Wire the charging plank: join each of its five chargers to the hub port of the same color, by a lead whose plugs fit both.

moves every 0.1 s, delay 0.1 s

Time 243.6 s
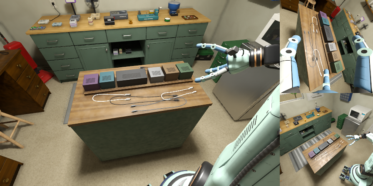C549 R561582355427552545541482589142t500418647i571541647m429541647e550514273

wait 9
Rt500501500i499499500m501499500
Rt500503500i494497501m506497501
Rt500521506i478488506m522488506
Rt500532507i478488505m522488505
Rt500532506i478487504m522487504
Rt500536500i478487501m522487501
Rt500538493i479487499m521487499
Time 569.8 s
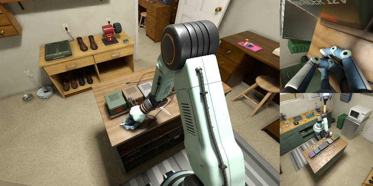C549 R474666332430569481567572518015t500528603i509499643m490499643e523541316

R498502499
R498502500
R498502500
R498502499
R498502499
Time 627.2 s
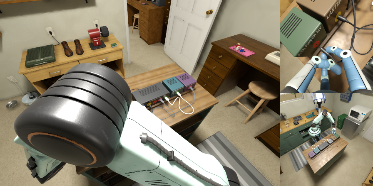C549 R434655309509576564555550433018t500529602i512500646m491497642e479538267

R497501505496500498500
R498500504
R499500503
hold
R499500501
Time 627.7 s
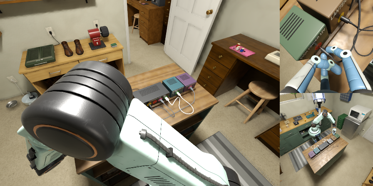C549 R433655311511579561556546431018t500529602i512500646m491497642e479539269

R499500502
hold
R499500501
R499500501
R499500502
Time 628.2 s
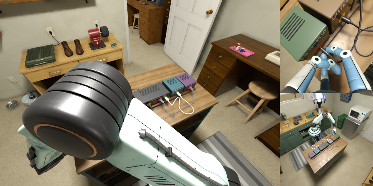C549 R432655311511578561556546431018t500529602i512500646m491497642e479539269

hold
R500500502
R499500502
R500500500
hold
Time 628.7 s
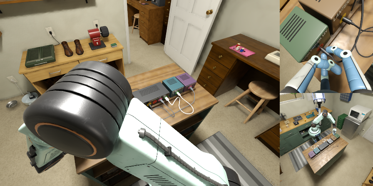C549 R432655312511578561556546431018t500529602i512500646m491497642e479539270

hold
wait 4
R500499501
R499499502
R498499503
R499501502
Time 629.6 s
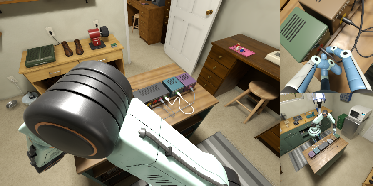C549 R432655312511578561556546431018t500529602i512500646m491497642e479539270

R499503502
hold
hold
R499499502
R499498502
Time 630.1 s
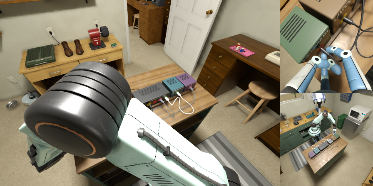C549 R432656313511578561556546431017t500529603i512501646m491497642e479540270

R499498502
hold
R499500502
R499501502
hold
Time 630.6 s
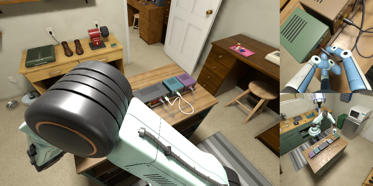C549 R431655313511578561556546431017t500529602i512501646m491498642e479540270

hold
hold
R499501502
R499502502
R499502503
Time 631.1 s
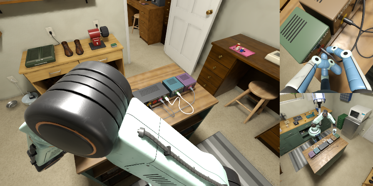C549 R431655313511578561556546431017t500529603i512501646m491498642e479540270

R498501503
R497499503
R497497503
hold
hold
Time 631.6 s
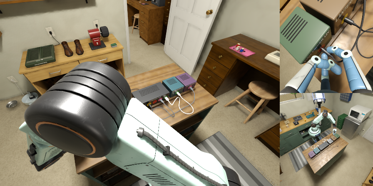C549 R431655313511578561556546431017t500529602i513502646m491499642e479540270

R499502503
R500503504
hold
R499501504
R498499503
